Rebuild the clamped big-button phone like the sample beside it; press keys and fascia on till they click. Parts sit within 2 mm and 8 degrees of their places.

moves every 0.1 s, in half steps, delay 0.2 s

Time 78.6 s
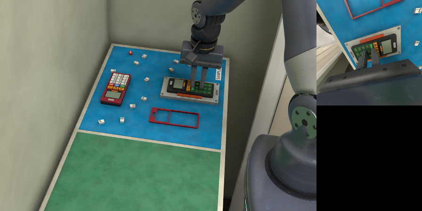C542 R537687482499600500401499516014e561558443

R433494560500488500500
R419498575500484500500
R412500581500482500500
R411502583500482500500
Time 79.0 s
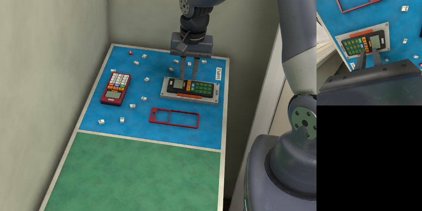C542 R530684488500600500401500511022e558561445

R414506580502484501500
R414508582502484501500
R414510582502482501500
R414512580502482501500
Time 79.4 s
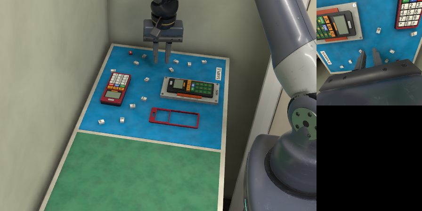C542 R509685508501600500400501496022e547573455

R428514567501486503500
R444514552501490503500
R469506529502494501500
R491500509
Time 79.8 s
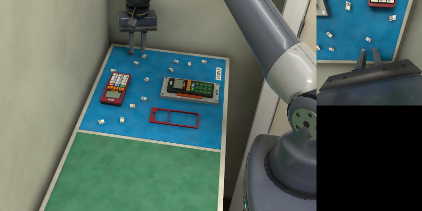C542 R491688524501600500401500484022e538593464

hold
hold
hold
hold
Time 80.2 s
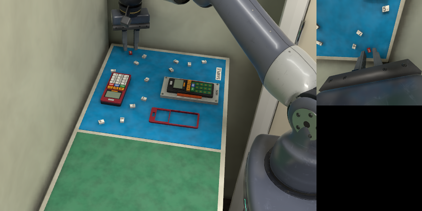C542 R487690528500600500402500481022e536600466

hold
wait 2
R502510496
R502520496500500500494
R501518498
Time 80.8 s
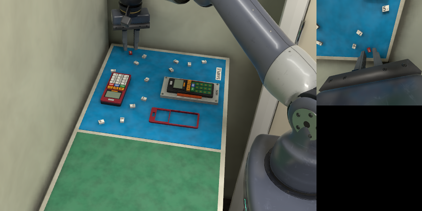C542 R487690528500600500402500481022e536600466

R503506499
R503500499
hold
R501498498500498500492
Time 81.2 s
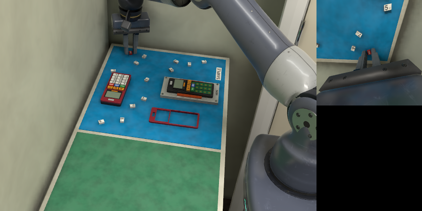C542 R487693528500600500402500481016e535601466

hold
R501496498
R501488498
R505478496500502500500
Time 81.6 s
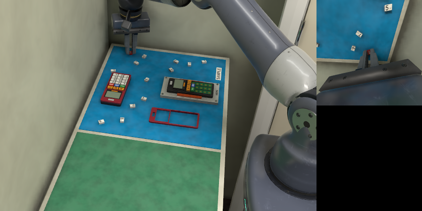C542 R487693528500600500402500481009e535601466

R522474480500506500500
R544476462500510500500
R565478443499512502500
R580478431499516502500
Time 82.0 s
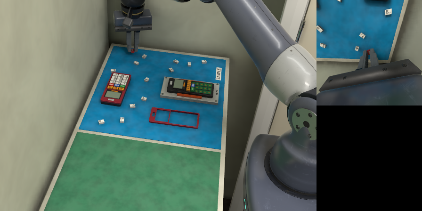C542 R490689525500600500401500483009e536597465

R585480426500518500500
R585486425500518500500
R586490423498518499500
R588492424498518499500
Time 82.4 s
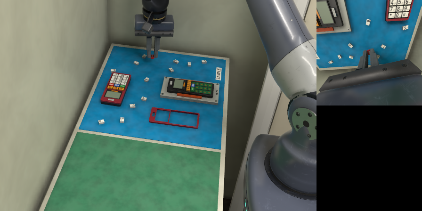C542 R507685511499600500400499495009e546577457

R585496425499518497500
R582500427499516497500
R570504437500514500500
R557506450500512500500
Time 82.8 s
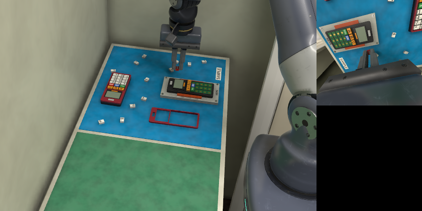C542 R525684495500600500400500509009e555564448

R532504472
hold
hold
hold
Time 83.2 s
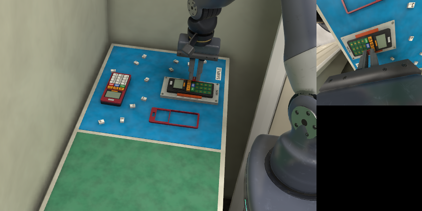C542 R535684486500600501401500516009e561558443

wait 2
R500500500
R499500502
hold
R500500500
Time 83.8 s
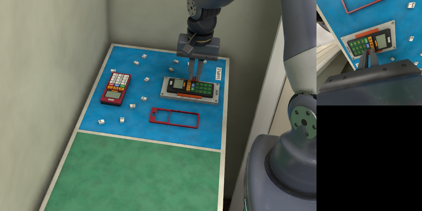C542 R535685486500600500401500515009e561558443

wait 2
R501508498
R501514498500502500500
R501514498
R501508498500500500505
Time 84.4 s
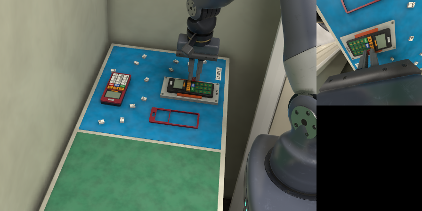C542 R535685487500600500401500515009e561559443

hold
hold
R503492499
R504488500
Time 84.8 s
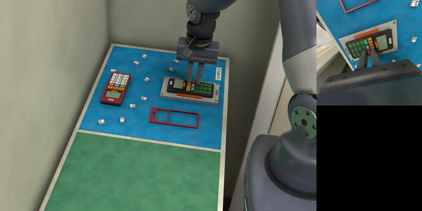C542 R535688486500600500401500516014e560560445

R513494497
R518504496
R513516497
R504524500
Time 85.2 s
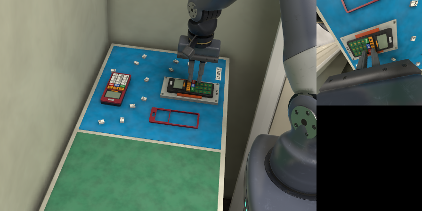C542 R536686486500600500401500516014e561559444

R502520501
hold
hold
R502500501
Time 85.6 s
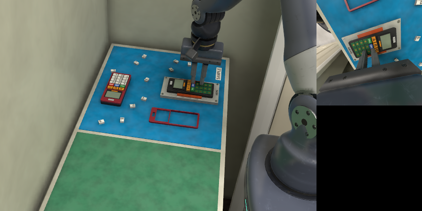C542 R537688486499600500401499516014e561559445

R503484504499500497512
R506480523501494498500
R511484548500486500500
R519496573500478500500
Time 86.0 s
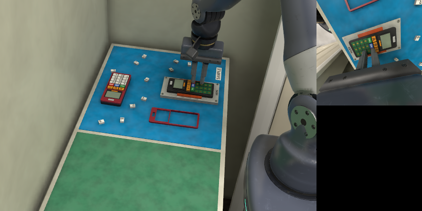C542 R538686486500600500401500516015e562559444

R523502588500474500500
R525510596500472500500
R524514593501472498500
R520518580503476499500
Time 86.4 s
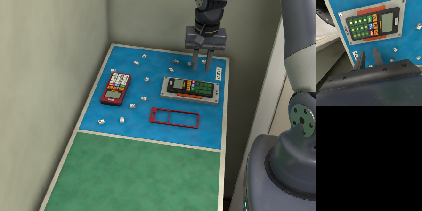C542 R541685501500600500400500501026e564562451

R515518559502482501500
R509512531500490500500
hold
R500498500
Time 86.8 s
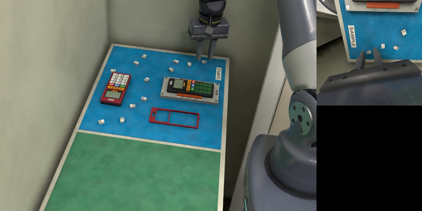C542 R545688517500600500401500485026e566571461

hold
R501500498
R501510498
R501520498502500501494
R501518498
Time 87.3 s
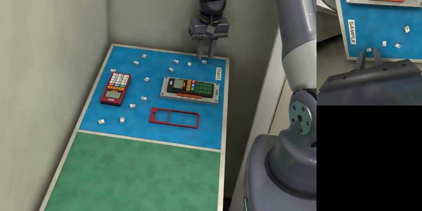C542 R546689520500600499402500482026e566572462

R501508498500500500486
hold
hold
R499490497
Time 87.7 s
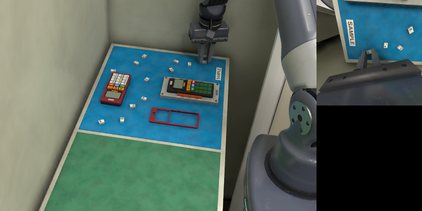C542 R546693519500600500402500482014e565573464

R498478495500504500497
R497474480500524500500
R492476462500548500500
R487476442500572500500
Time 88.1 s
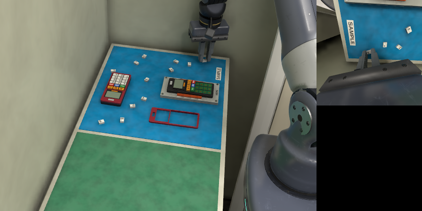C542 R545691519500600500401500483014e565572463

R484476429500590500500
R484480427500596500500
R484486427499598502500
R484490427499600502500
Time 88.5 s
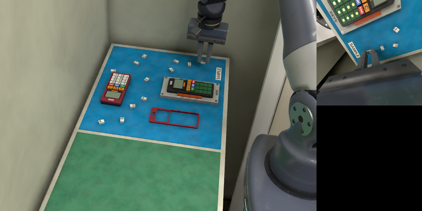C542 R543686508500600500405500532014e565565455

R484492425500600500500
R484496427500598500500
R484502429499596502500
R487506437499584502500
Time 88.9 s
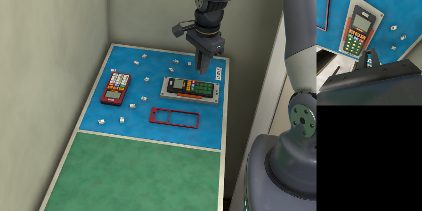C542 R540683492500600500452500588014e564558445

R490508453500564500500
R495506475500534500500
R499502493499512502500
R501500498
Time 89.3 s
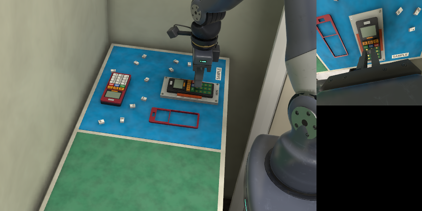C542 R537684480500600500505500600014e562556439

R500500500500500500500
hold
hold
R501506498
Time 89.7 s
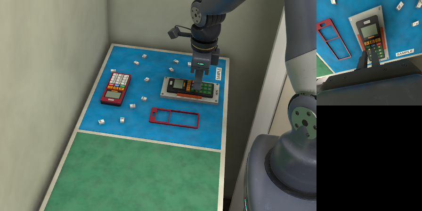C542 R537685478500600500516500599014e562555439

R503514499500502500500
R502514501
R500508500500500500505
hold
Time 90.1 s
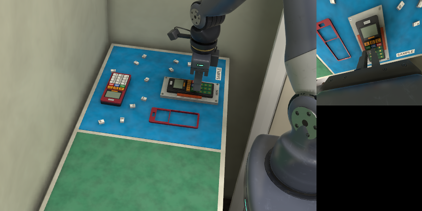C542 R537686478500600500516500599014e561556440

hold
R502494501
R503488504
R503494513
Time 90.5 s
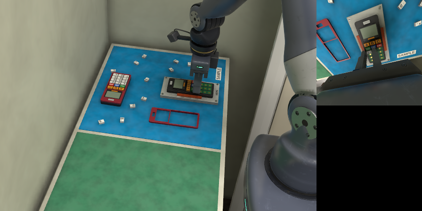C542 R537687478500600500516500599019e561557440

R503504520
R503518517
R501522507
R500520500
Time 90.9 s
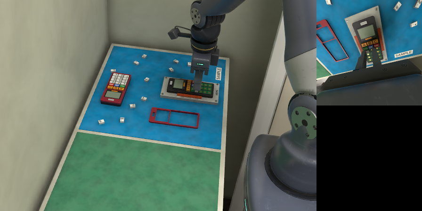C542 R537687480500600500516500599019e561557441

hold
hold
R500500500
R498484504501496498508
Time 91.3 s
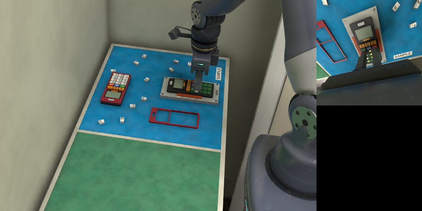C542 R537688481499600500516500599019e561558443

R491478527501478498500
R482484554500458500500
R471494579500436500500
R464502598500420500500
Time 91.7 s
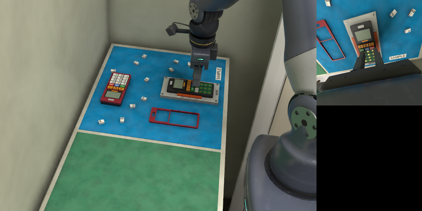C542 R536685485500600500505500600027e562557442

R462508606500414500500
R463514604502416501500
R469520587502428501500
R477520567502444501500
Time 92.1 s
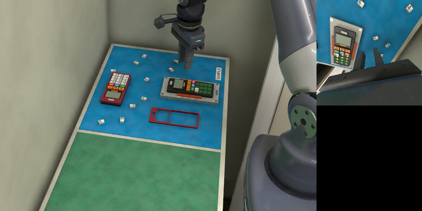C542 R528686506500600499449501586027e558566452

R489512535502470501500
R496502512
R500498500
R501498498500500500500
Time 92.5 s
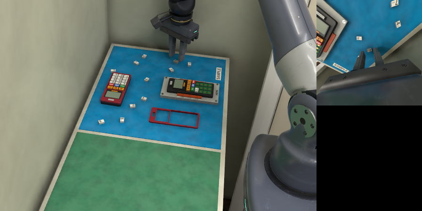C542 R523689518500600500423500564027e554576461

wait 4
R502498496
hold
hold
hold
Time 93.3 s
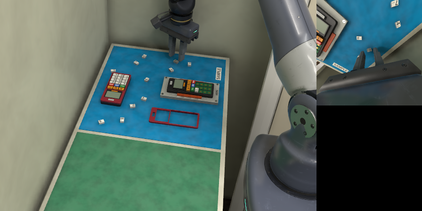C542 R524689518500600500423500564027e554576461

R501512498
R501522498500500500493
R501518498
R500508500501500498485
R501502498
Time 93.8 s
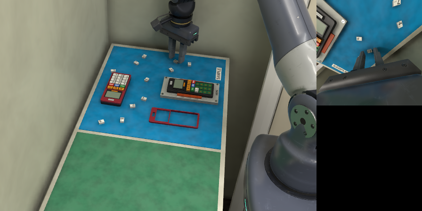C542 R524692518500600500423500564026e554577462

R501498498
R501488498
R502478496500496500497
R505476485500478500500
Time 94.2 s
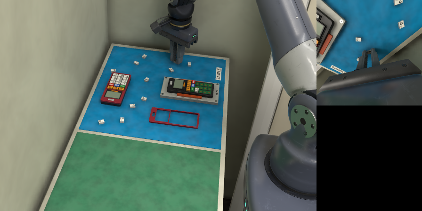C542 R524693518501600500423500564014e553578462

R510478471500456500500
R515478458500432500500
R519480449500416500500
R521482446500412500500
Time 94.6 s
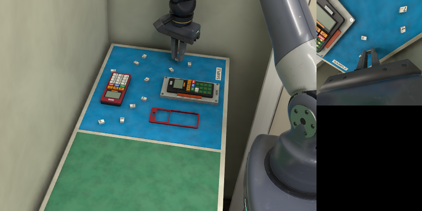C542 R525688515500600500414500550014e555574459

R521486446500410500500
R519488445500408500500
R520490443498408499500
R522494444498408499500
